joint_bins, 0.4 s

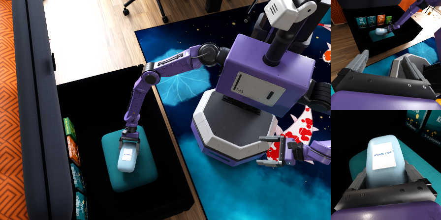R joints 52 56 51 55 86 -46 35, 489 -488 182, 77 28 -57, 34 -94 0, 88. L joints 170 88 12 144 -42 -49 152, 350 113 620, 14 -81 -57, -99 -17 0, 94. Torso joints 310. Camera 846 -102 1592, -44 -20 -88, -44 90 2

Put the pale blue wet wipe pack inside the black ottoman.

121 121 129 117 130 124 133 212 128 128 128 128 128 128 128 255 128
